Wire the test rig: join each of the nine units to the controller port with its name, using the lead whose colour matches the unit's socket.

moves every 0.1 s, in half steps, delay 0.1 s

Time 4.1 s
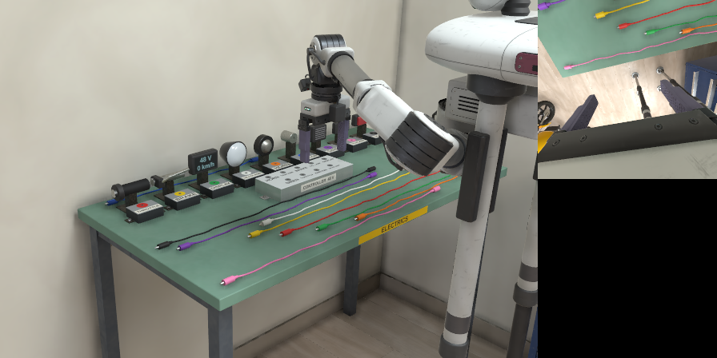C522 R532622592500600500573500568110e565588511

hold
R500494500
R500480500e500482500
R500462500e500464500
R500450500e500452500
R500448500e500452500
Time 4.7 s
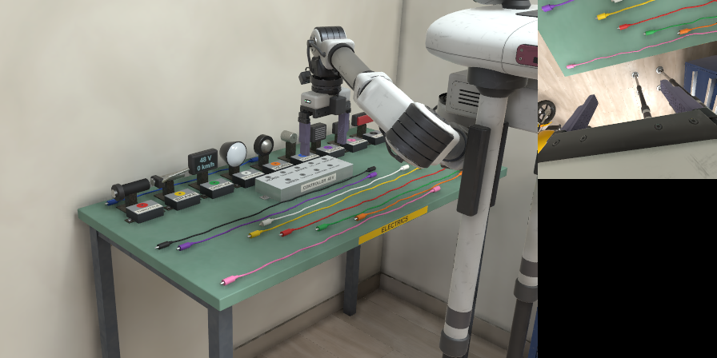C522 R532617592500600500573500568110e565584511

R500454500e500454500
R500466500e500460497
R500484500e500478497
Re501492498
hold
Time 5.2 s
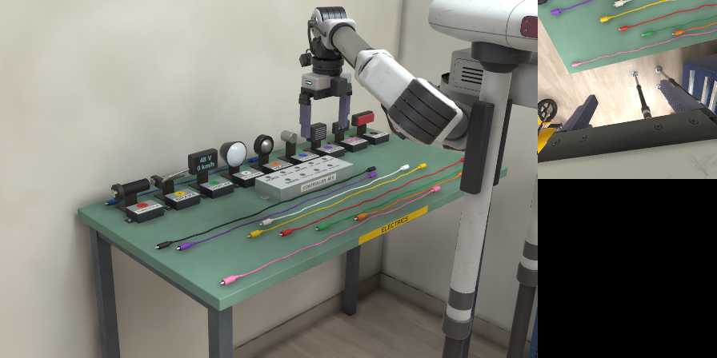C522 R532608592500600500573500568110e564574511

hold
hold
hold
B502497500
B508490499
B515481498
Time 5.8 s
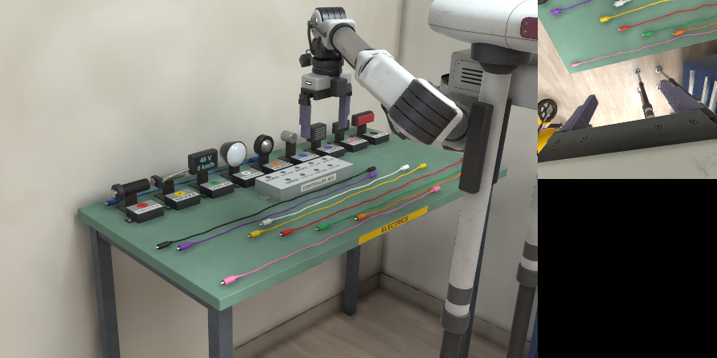C522 R531608592500600500573500568110e565574511

B519475497
B517477497
B510486498
B509495499
B518501500
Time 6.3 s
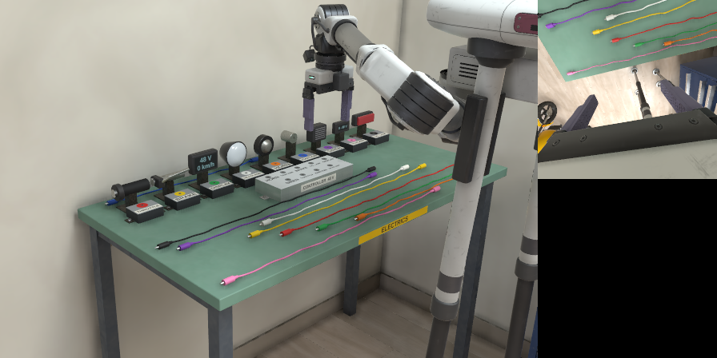C522 R534608606500600499574501568110e566574524

B532502500
B540501500
B537500500
B522499500
hold
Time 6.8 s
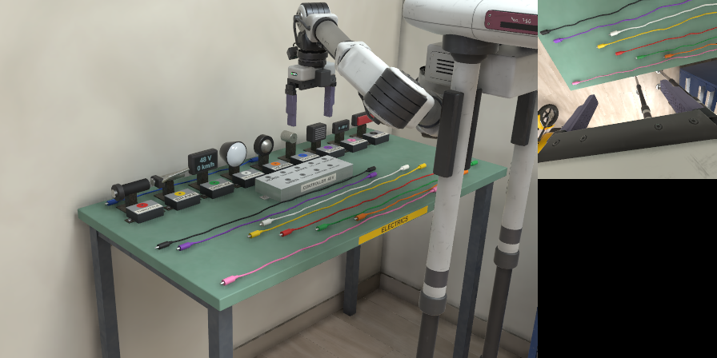C522 R524608616500600499574500568110e556574535

hold
hold
hold
hold
hold
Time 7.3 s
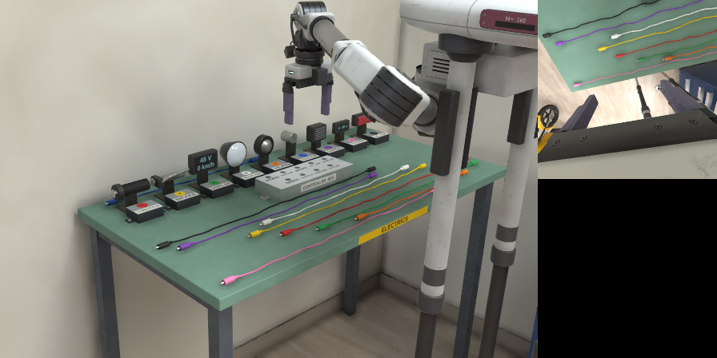C522 R523608617500600500574500568110e556574536

hold
E504506
E509517
E513523
E511520
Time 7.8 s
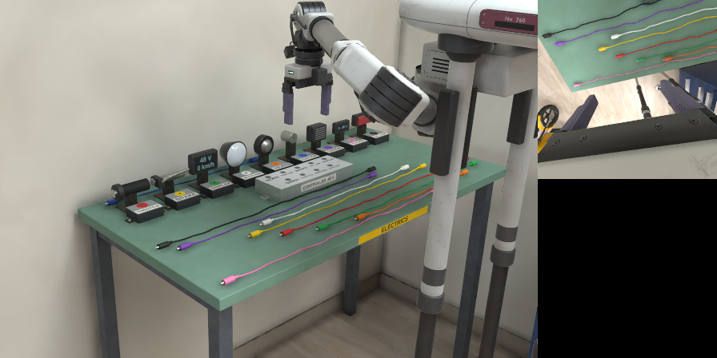C522 R523608617500600500574500568110e556574536

hold
hold
hold
hold
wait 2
R498504511507490493460
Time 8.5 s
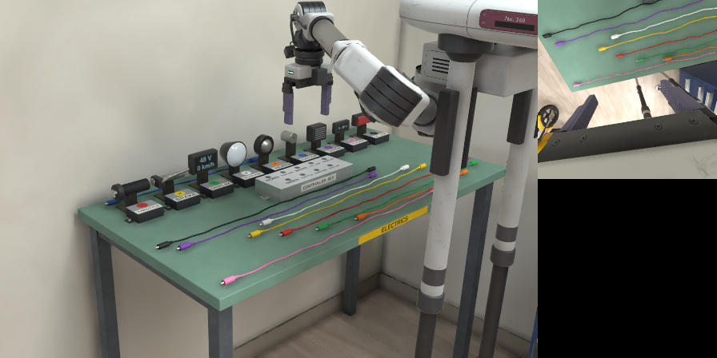C522 R523608617500600500574500568110e556574536

R495510523514480483460
R493516537520470472460
R492518547521460465460
R492518555521450457460e469516515
R490520561518444448460e468514517
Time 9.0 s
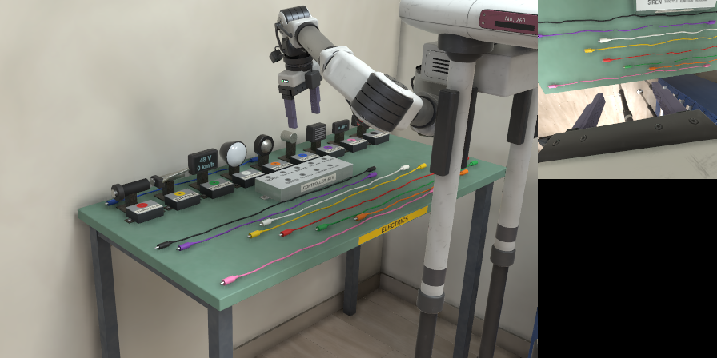C522 R522611624516598513557480579075e551577537

R491520565515440446465e468518517
R491518565511438444500e472518515
R493514567508436445500
R493512567505438445500
R491510565504438443500
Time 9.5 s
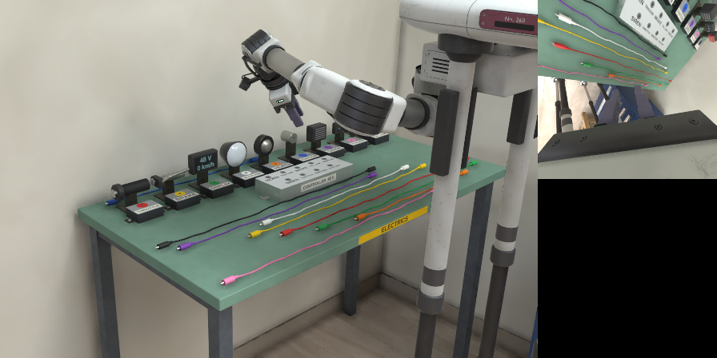C522 R520615640544580540495458590026e544581542

R491510565502438442500e489520503
R490508564501438441500e493516502
R490508564501440441500e496512502
R485508563501442441500
R485506563501444438500
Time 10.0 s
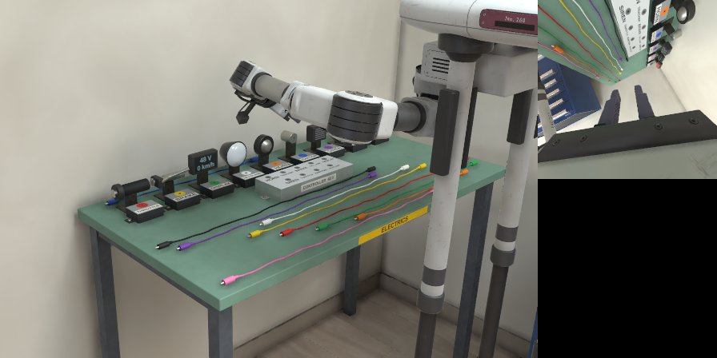C522 R518617655550557565437473573026e540586543

R483506563499444436500
R482506560499444436500
R481506559499444436500e497504503
R479508557500446435500e497500500
R478508556499446434500e493502504
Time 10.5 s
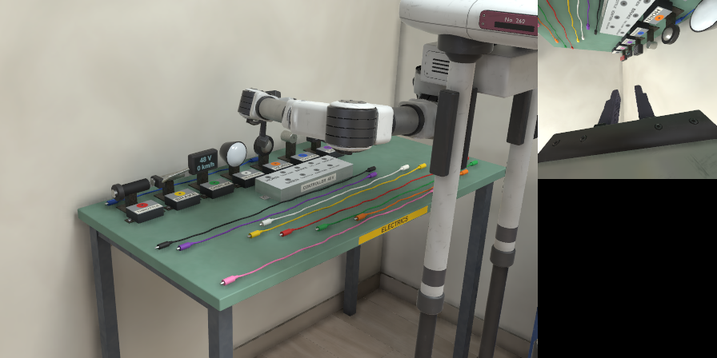C522 R513619673534531589407525527026e539590543

R478510553499448434500e490502507
R479510552499448434500e486502515
R481512550498448435500e484500518
R481512547496448434500
R480514545498448432500
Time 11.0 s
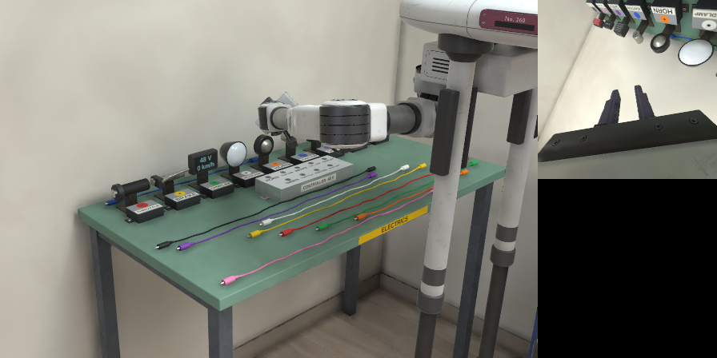C522 R507622686505521598434574488026e536590546

R482516540498448432500
R484518537496448434500
R488518533496448434500
R494518530495448432500
R497518524495448432500
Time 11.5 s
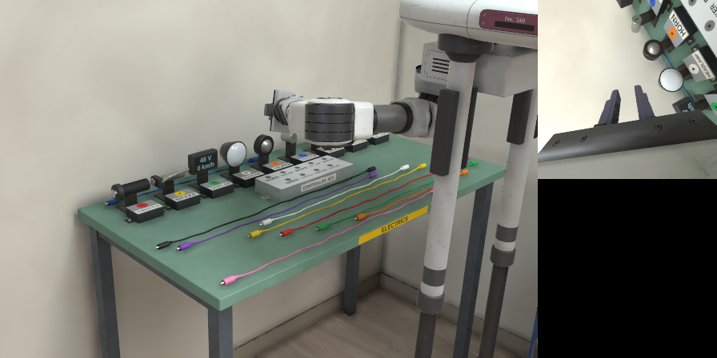C522 R503626696478528593490595469026e529591554

R502520518493446434500
R509520511493444437500
R517518505493444437500
R524514498495442438500e471494555
R532512492495440441500e472490559
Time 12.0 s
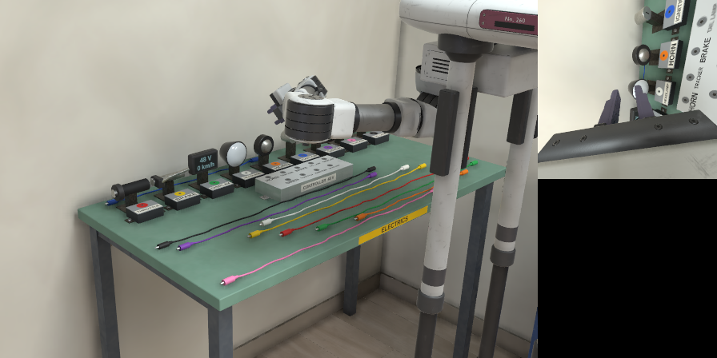C522 R505631701460554574562575479026e520593567

R541510486494438442500e475486559
R546510483494436442500e477488557
R552508477495436444500e484484553
R557504471495434446500
R561502467494434451500
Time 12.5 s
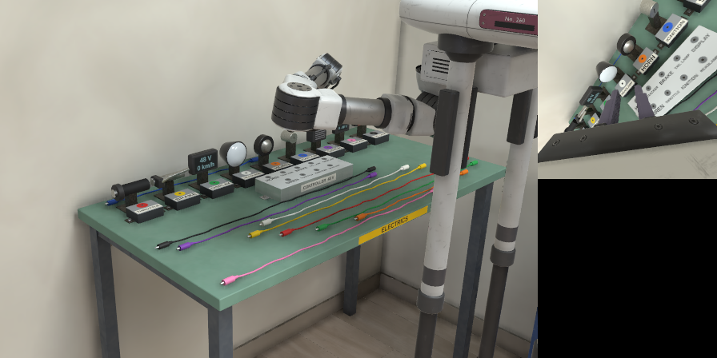C522 R515634697460578548592534521026e514590581

R565500465494436454500
R562498465494444459500e495488526
R557496468495452468500
R544494476495462479500
R533496482497474486500
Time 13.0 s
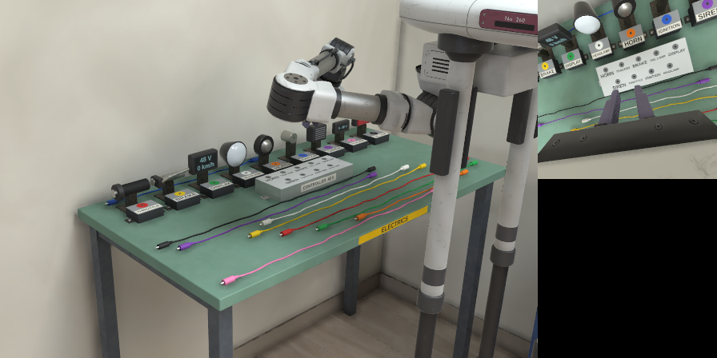C522 R531633688473593526576504565026e512588589

R518498489498486493500
hold
hold
hold
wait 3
R485498516500496497538
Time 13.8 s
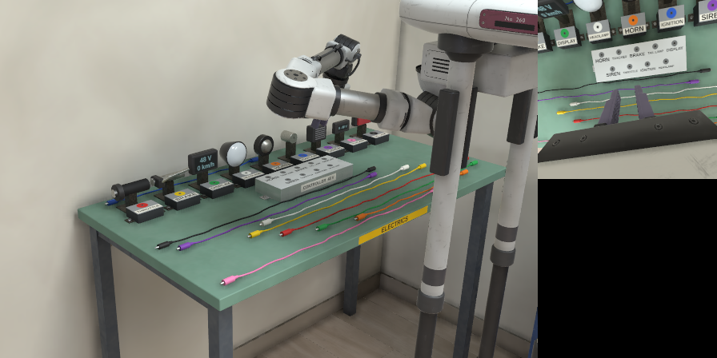C522 R535633685476595521567500574026e512587590

R470494532497494494500
R452490548484496494500
R440486556470500491500e495468588
R427480566460502490500e500460617
R419476575457502487500e508466636
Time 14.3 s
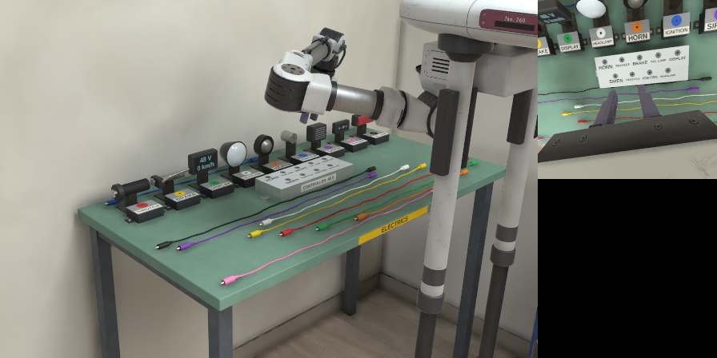C522 R527631694480597511565505576043e511584601

R418478582461498483500e515482642
R420482586470494480500e528480638
R424484588485488478500e533486623
R430484587498484476500e535502609
R436488580509482478500
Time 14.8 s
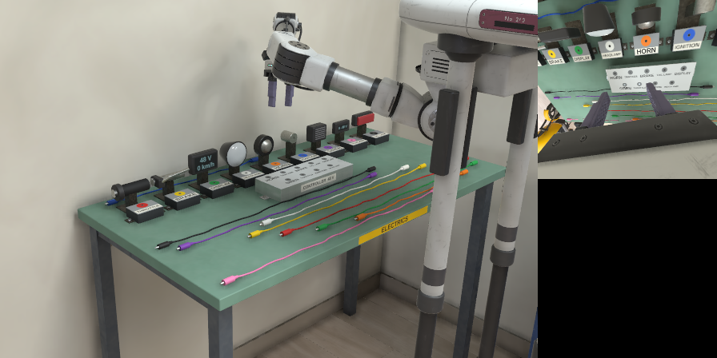C522 R507625715497598482565516574064e516578635

R445492571515480484500
R455494557517482491500
R466494539511488497500
R480496522
hold
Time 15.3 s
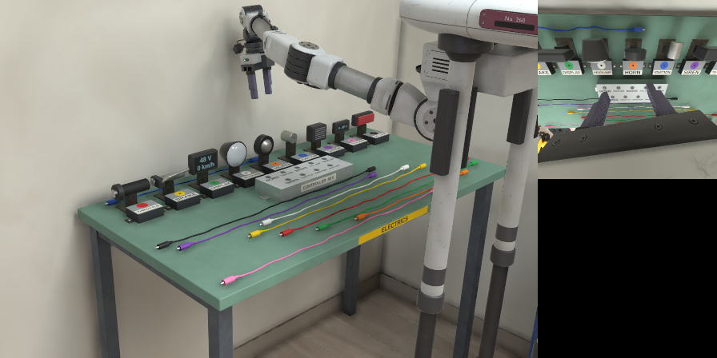C522 R494622731512599492554500584064e523582654

hold
hold
hold
hold
hold
hold
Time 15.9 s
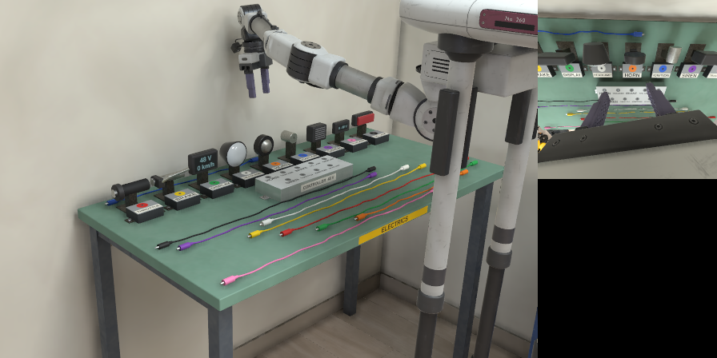C522 R494622732512599493554500584064e524582656

B500504500
B500510500
B500518500
B500524500
B500530500
B500535500
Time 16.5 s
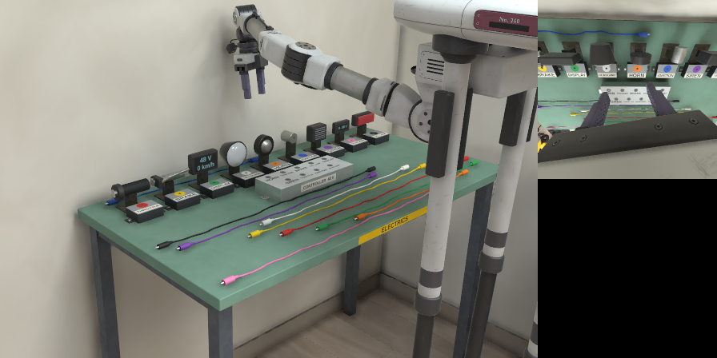C522 R490622729511599493554500584064e519582651

B500539500
B500541500
B500543501
B500544501
B500544500
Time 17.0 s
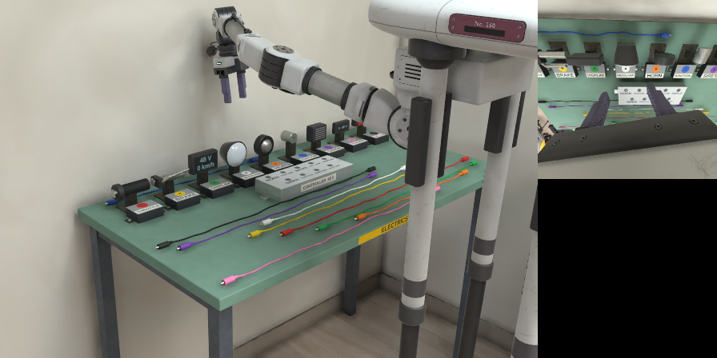C522 R476622716512599493554500584064e505582638

B500542500
B500539500
B500535500
B500531500
B500526500
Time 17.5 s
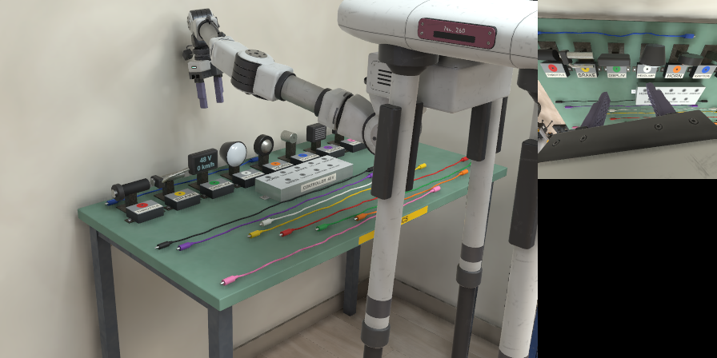C522 R459622700512599493554500584064e489582624

B500520500
B500513500
hold
hold
hold
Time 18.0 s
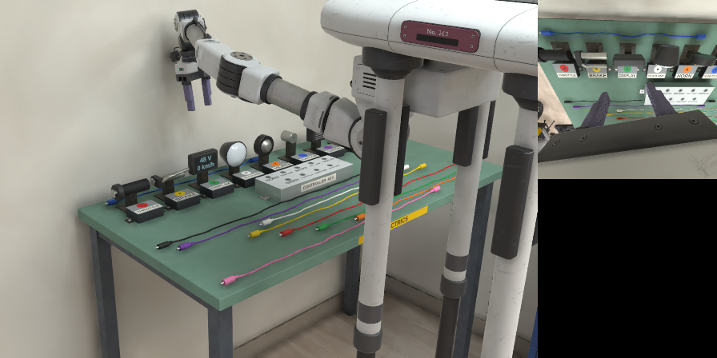C522 R452622694512599493554500584064e483582618

hold
hold
R487512499500504500510
R473526500501508501500
R459540500504518504500
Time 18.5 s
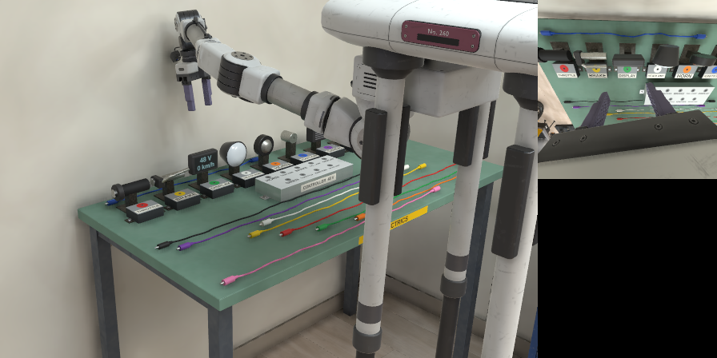C522 R452623694511599493555500584064e483583618

R450544498506528505500
R445548498509538508500
R441554499510546510500
R435558499510548510500
R436562498512550508500
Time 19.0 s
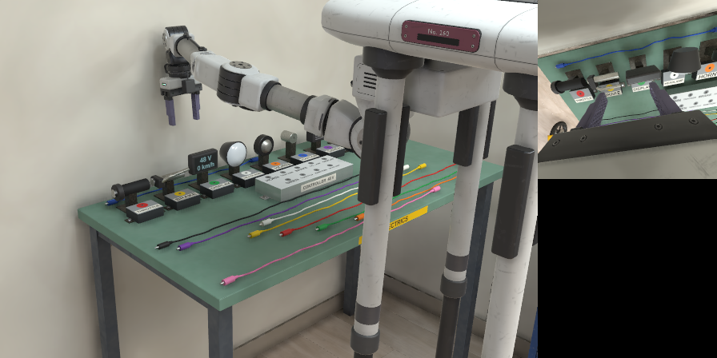C522 R441633694506600496572499570074e482589619

R443568499512548508500
R453578500510546510500
R469592501507532507500e491540489
R483606501504516504500
R494610500
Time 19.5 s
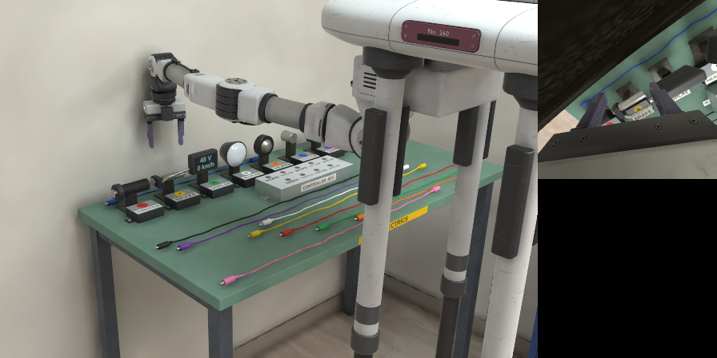C522 R427650694499600504594500535074e481599618

R500608500
R501592501500500500500
R500574500
R500552500
R500538500
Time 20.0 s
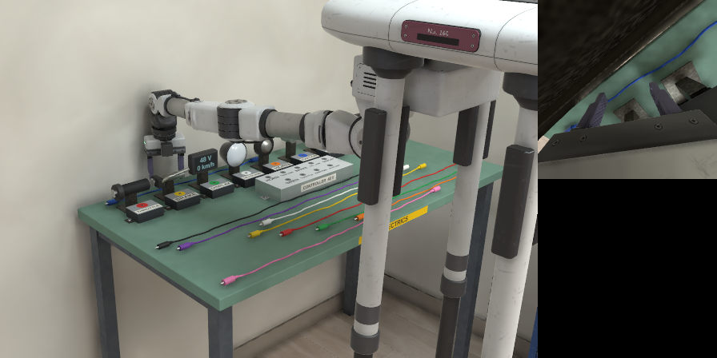C522 R426678694498600505595500531074e482611620

R500524500
R500516500500500500460
R500508500500500500460
R500508500500500500460
hold
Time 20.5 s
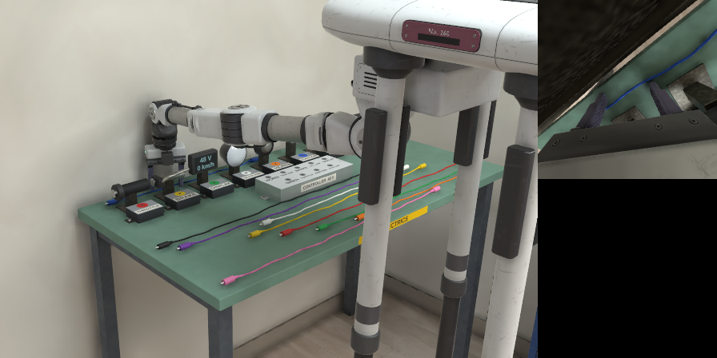C522 R426683694498600505595500531074e483614622

hold
R500508500500500500460
R500508500500500500460
R500508500500500500490
R500508500500500500490
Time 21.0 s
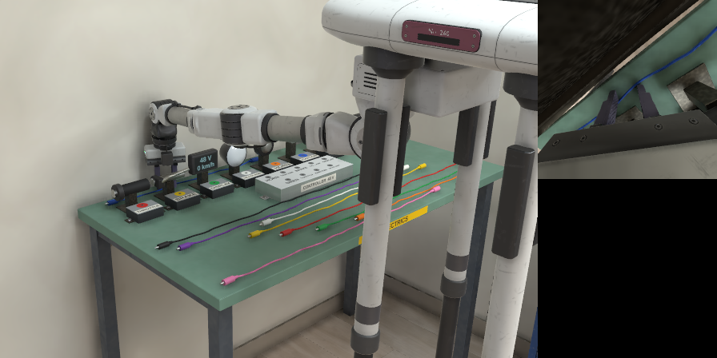C522 R425683694498600505595500531032e483614621

R499508499500500500491
R499508499500500500495
R493508496499500501477
hold
hold
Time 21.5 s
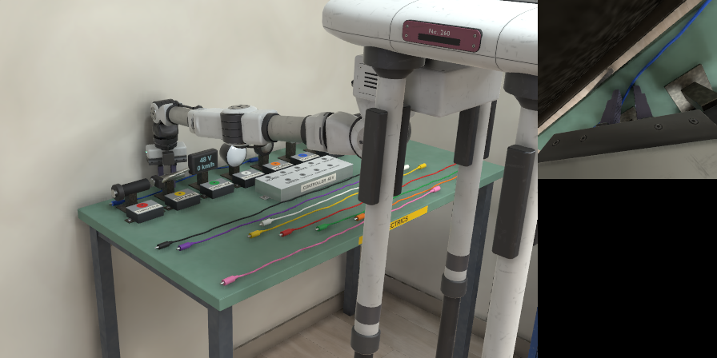C522 R426683695498600505595500531015e483614622

R500508500
hold
hold
hold
R500486500
R501460499
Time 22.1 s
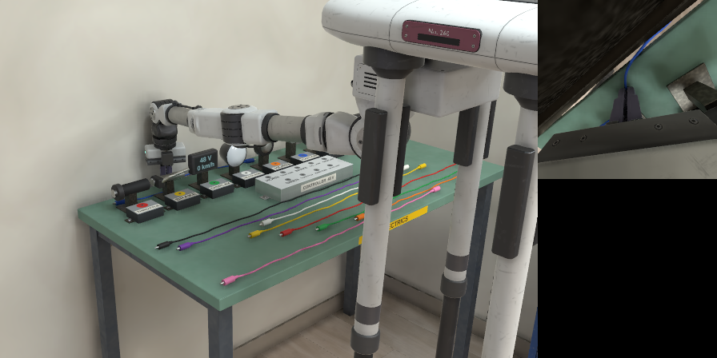C522 R426683694498600505595501531003e484614622

R501424499e481456474
R503400497e482442478
R501382496e485438481
R504372496503498500500e486434474
R507366493514498500500e473434444
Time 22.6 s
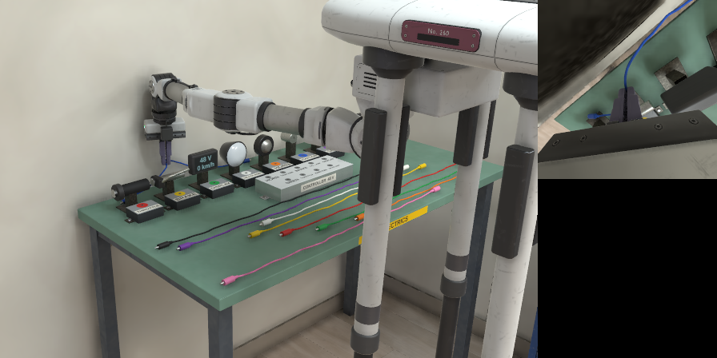C522 R426661694497600505595501531003e480604617

R510364490527498498500e464440415
R512364484539500496500e459452391
R515366484545498496500e466462387
R518368481547498497500e475472386
R519368480547498497500e482480399
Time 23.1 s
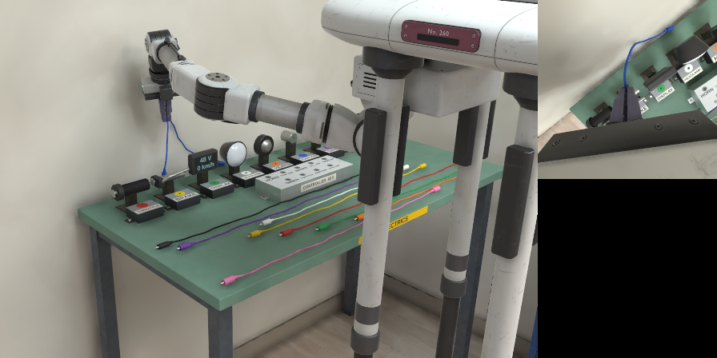C522 R429630691498596528595492531003e472590595

R518366478547500497500e490488406
R519366477545500496500e494494418
R522368477544498494500e499496425
R526374472539498493500e502494433
R534392461521498487500
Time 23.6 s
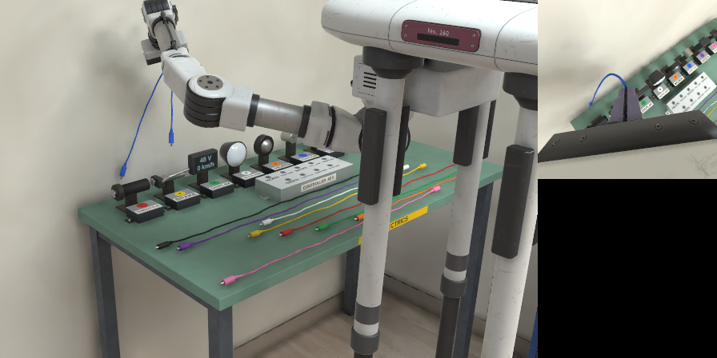C522 R435593684501575566594477526003e469586572

R544414450501498479500
R556438437486500474500
R567460425484500474500e511472461
R575484414479502472500e511482450
R576506410476504473500e510492449
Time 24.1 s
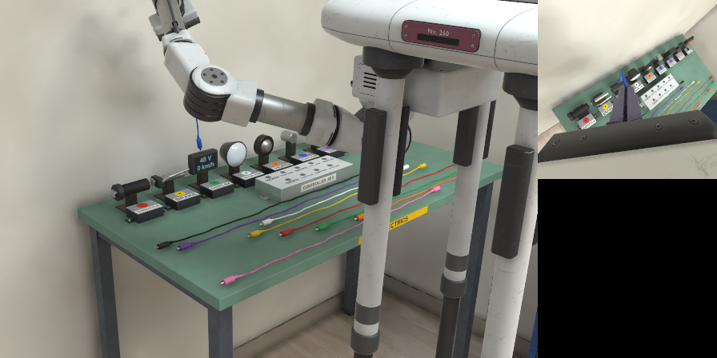C522 R448576669513576564587460528003e471580562

R573534415469510474500e507502457
R568558424465512476500e503510470
R559576434464514477500e501518479
R543588439465512481500e499524480
R522582438472506498500
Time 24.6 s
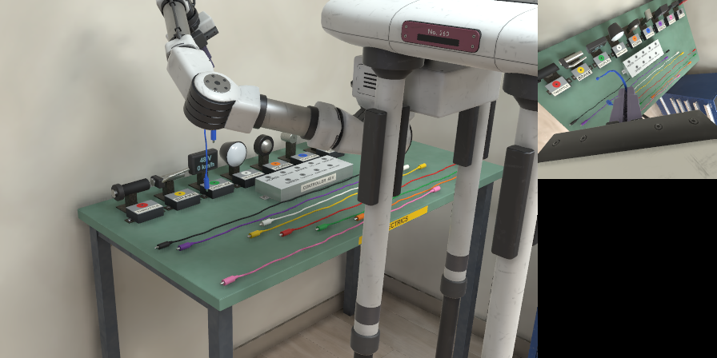C522 R464585651532584543581452533003e473581551

R499568436482498516500
R475548430487494529500
R452532425487492534500e527486435
R425518416486490539500e532474439
R408508408485488543500e535470442
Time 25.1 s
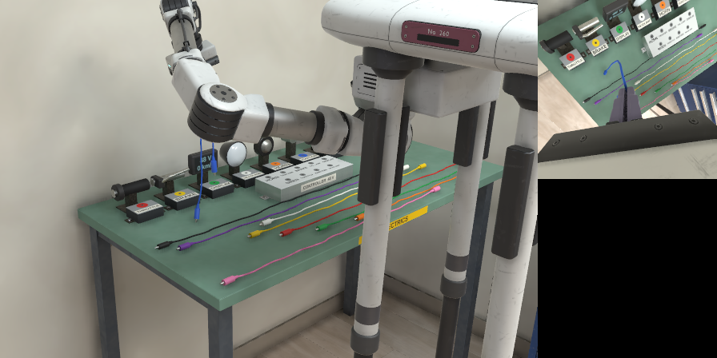C522 R460601632516595527586473543003e477583539

R399504403482488546500e535474448
R402502406482488546500e536476449
R417502419484490540500e531484458
R436502440490494531500e524494465
R468506470496500516500
